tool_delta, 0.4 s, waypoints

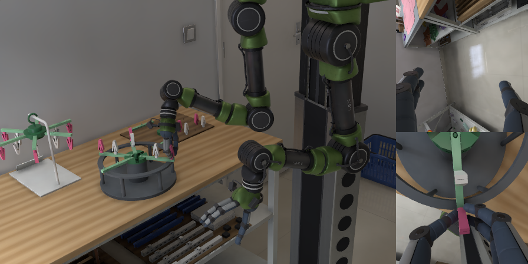R -143 822 1648, 1 100 10, 25 -10 96, 5, tips 0 -12 144, 12 11 146, -12 10 146. L 29 831 1161, -63 71 -31, 63 71 31, 126, tips 0 75 145, 12 -74 147, -12 -74 147. Base. Camera 955, -2 41 91, 100 5 0

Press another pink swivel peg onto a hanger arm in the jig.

R500501498500500500495t500516493i500485493m500484493 L500500500 B500500500
